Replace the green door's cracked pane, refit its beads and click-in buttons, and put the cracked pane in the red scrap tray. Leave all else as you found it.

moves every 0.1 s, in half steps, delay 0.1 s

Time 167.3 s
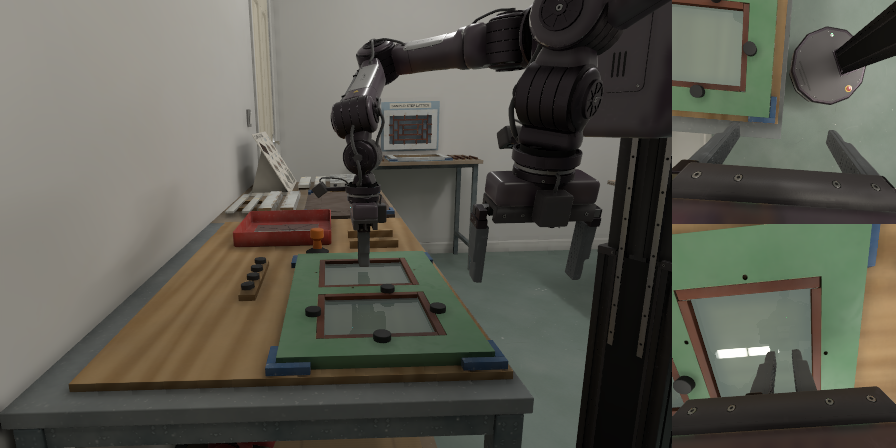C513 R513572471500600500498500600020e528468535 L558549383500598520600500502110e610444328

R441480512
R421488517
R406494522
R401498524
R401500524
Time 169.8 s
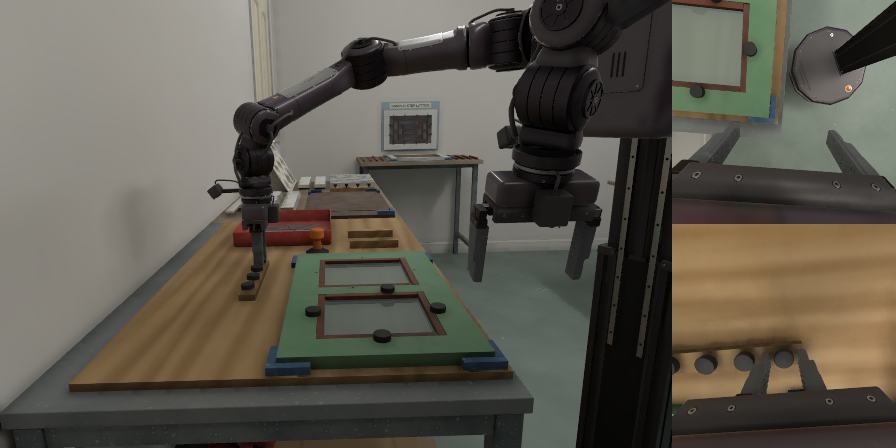C513 R458575483500600500498500600034e519471513 L558549383500598520600500502110e610444328

hold
hold
hold
hold
R504494502
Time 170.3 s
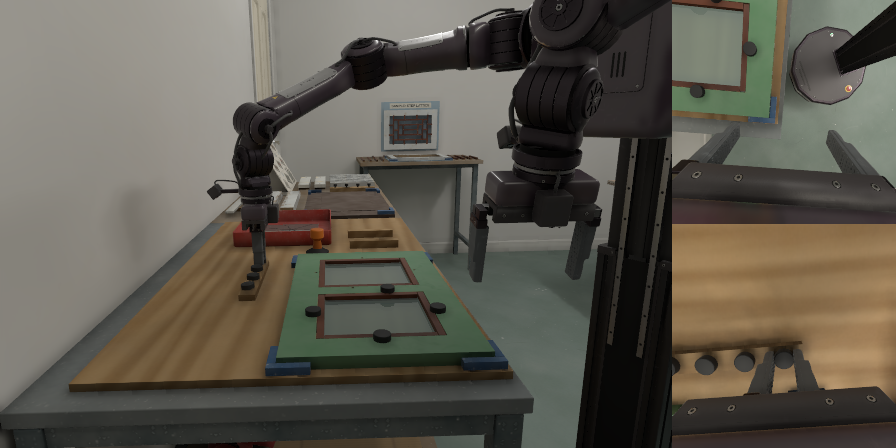C513 R458575483500600500498500600023e519471512 L558549383500598520600500502110e610444328

R502484501
R504474500
R514468497
R528466494
R550472489
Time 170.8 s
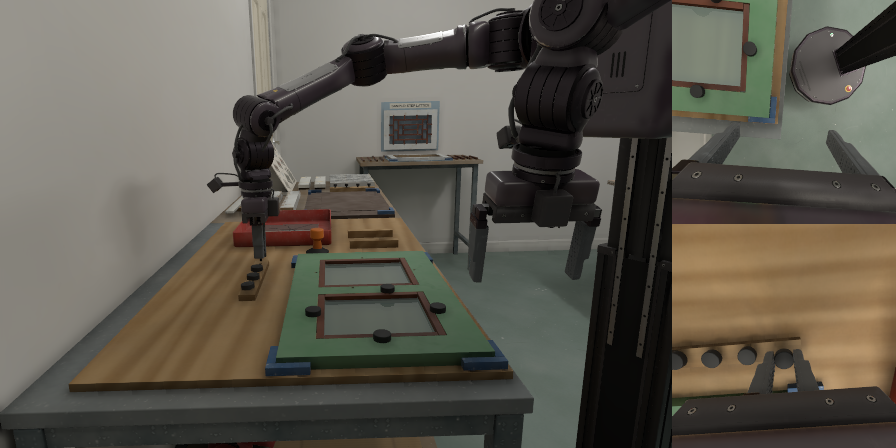C513 R459570483500600500498500600023e519469515 L558549383500598520600500502110e610444328

R572484483
R590492477
R603498476
R608502476e519494536
R608502474
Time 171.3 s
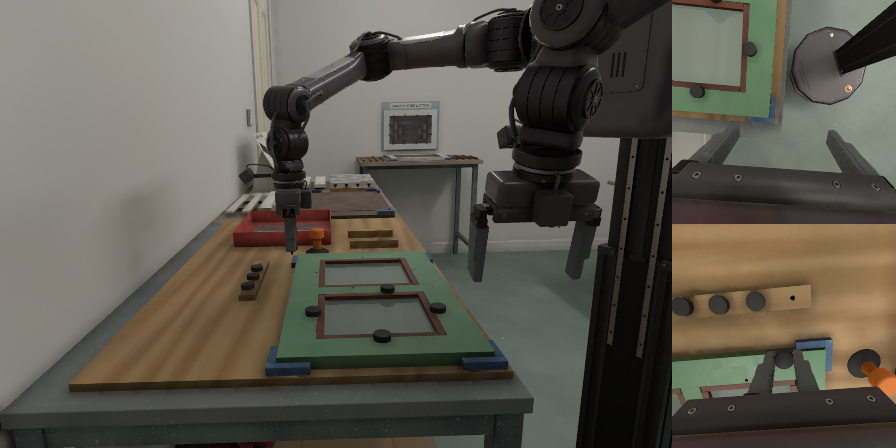C513 R479567478499600500498500600023e524466528 L558549383500598520600500502110e610444328

R608500474
R608502474
R608502474
R608500474
R608502474
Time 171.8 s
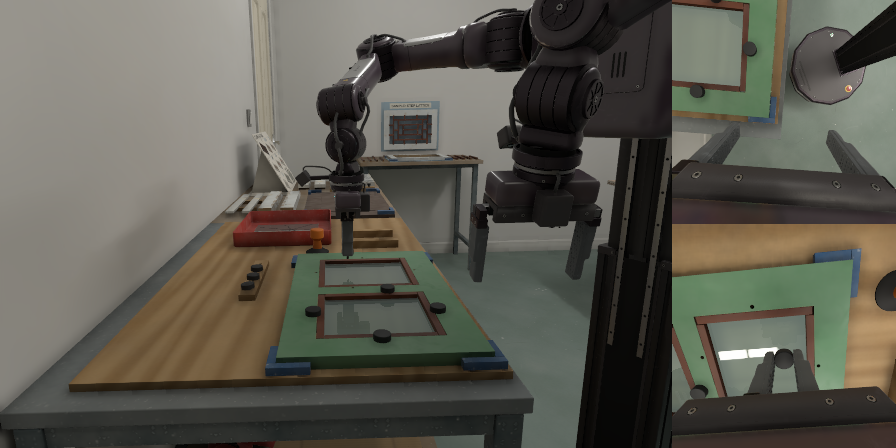C513 R508567471500600500498500600023e528466535 L558549383500598520600500502110e610444328

R606502475
R599502476e486506477
R587500478
R565500484
R541500491
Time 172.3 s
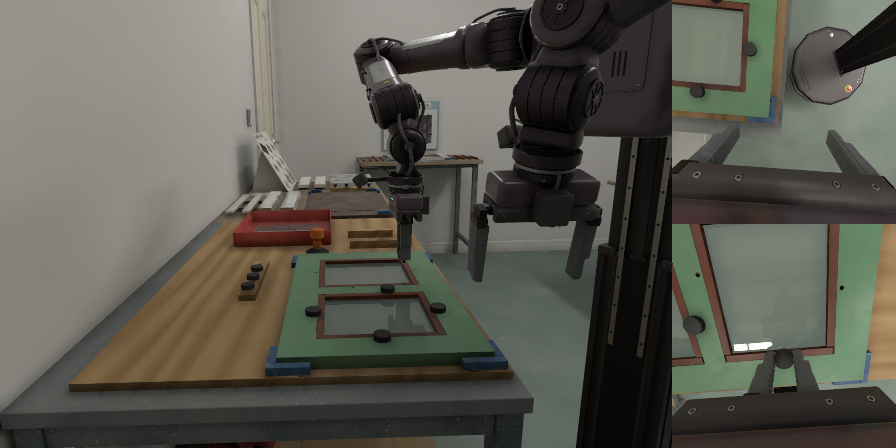C513 R535568465500600500498500600023e526469531 L558549383500598520600500502110e610444328

R519500497
hold
hold
R502498501
hold
R496500498
